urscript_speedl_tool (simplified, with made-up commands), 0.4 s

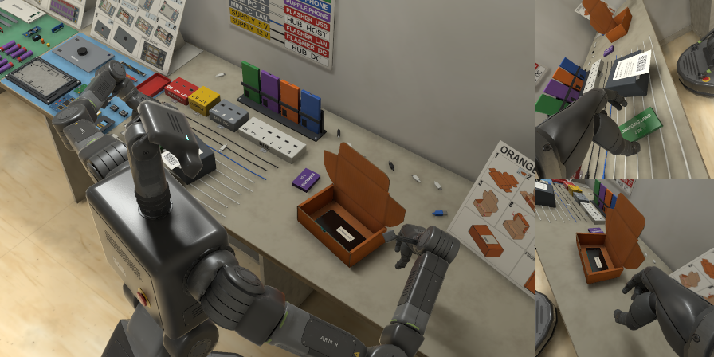R 278 1365 1000, -24 97 3, 11 0 99, 22, tips 15 21 124, 15 72 125, 6 44 74, -10 40 66, -21 39 60. L -416 1450 1564, 2 100 -1, -95 2 31, 74, tips 15 -2 124, 24 -91 125, 6 -91 125, -10 -40 66, -22 -39 59. Base. Camera 2299, -2 73 68, 100 3 0

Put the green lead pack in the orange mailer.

right: speedl(in_tool([-0.001, 0.001, 0.001, 0.00, 0.00, 0.00]), a=5)
right: rq_move(198)
right: set_thumb([0.000, 0.000, 0.000])
right: set_index([0.000, 0.000, 0.000])
right: set_middle([0.000, 0.000, 0.000])
right: set_ring([0.000, 0.000, 0.000])
right: set_little([0.000, 0.000, 0.000])
left: speedl(in_tool([-0.002, 0.000, 0.112, 0.00, 0.00, 0.00]), a=5)
left: rq_move(75)
left: set_thumb([0.000, -0.002, 0.000])
left: set_index([0.000, 0.003, 0.000])
left: set_middle([0.000, 0.001, 0.000])
left: set_ring([0.000, -0.001, 0.001])
left: set_little([0.000, 0.000, 0.000])
set_base([0.000, 0.000, 0.000])
